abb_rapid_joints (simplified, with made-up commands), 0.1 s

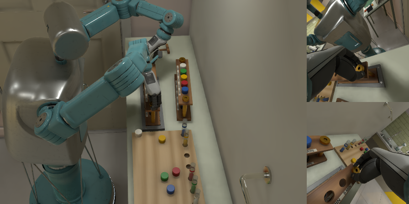R joints 143 1 -112 100 114 -102 157, 445 -58 126, 0 -1 -100, 29 -96 1, 20, tips 15 29 124, 22 64 125, 4 65 125. L joints 117 40 -92 89 137 -104 -98, 449 192 126, 0 0 -100, 89 45 0, 21, tips 14 -29 124, 21 -65 125, 4 -66 125. Torso joints 191. Base. Camera 367 -965 1066, 6 70 -72, 100 -8 0
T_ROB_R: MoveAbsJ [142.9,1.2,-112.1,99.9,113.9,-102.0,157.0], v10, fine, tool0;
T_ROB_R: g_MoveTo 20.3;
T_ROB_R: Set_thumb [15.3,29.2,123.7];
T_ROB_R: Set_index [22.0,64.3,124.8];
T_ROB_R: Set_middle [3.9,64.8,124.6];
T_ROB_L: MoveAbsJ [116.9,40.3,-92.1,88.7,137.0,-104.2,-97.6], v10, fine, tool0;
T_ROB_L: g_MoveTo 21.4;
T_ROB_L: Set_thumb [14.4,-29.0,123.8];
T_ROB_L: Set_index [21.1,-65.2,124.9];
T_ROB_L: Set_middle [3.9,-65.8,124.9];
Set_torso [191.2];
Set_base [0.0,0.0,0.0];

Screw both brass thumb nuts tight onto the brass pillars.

T_ROB_R: MoveAbsJ [143.0,1.7,-111.7,101.0,113.3,-101.4,156.3], v50, fine, tool0;
T_ROB_R: g_MoveTo 5.8;
T_ROB_R: Set_thumb [15.5,38.4,121.2];
T_ROB_R: Set_index [21.1,58.9,123.3];
T_ROB_R: Set_middle [4.4,62.0,123.2];
T_ROB_L: MoveAbsJ [117.0,40.8,-92.1,89.3,136.9,-103.5,-96.7], v30, fine, tool0;
T_ROB_L: g_MoveTo 6.2;
T_ROB_L: Set_thumb [15.4,-36.3,122.2];
T_ROB_L: Set_index [20.8,-60.2,123.6];
T_ROB_L: Set_middle [3.9,-63.4,123.9];
Set_base [0.0,0.1,0.0];
